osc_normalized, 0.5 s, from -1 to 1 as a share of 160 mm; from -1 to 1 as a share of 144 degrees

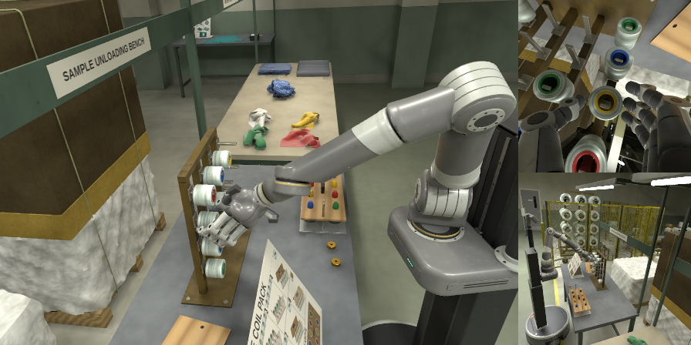R 671 -48 294, 73 -34 -59, 23 94 -26, 66, tips 0 -46 176, 30 44 178, 0 43 178, -30 44 178. Base. Camera 591 766 902, -5 -87 -50, -99 9 -5

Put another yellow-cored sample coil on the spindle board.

[-0.002, 0.000, 0.003, 0.000, 0.000, 0.000, 0.40, 0.000, 0.072, 0.001, 0.000, -0.077, 0.000, 0.000, -0.077, 0.000, 0.000, -0.077, 0.000, 0.000, 0.000, 0.000]
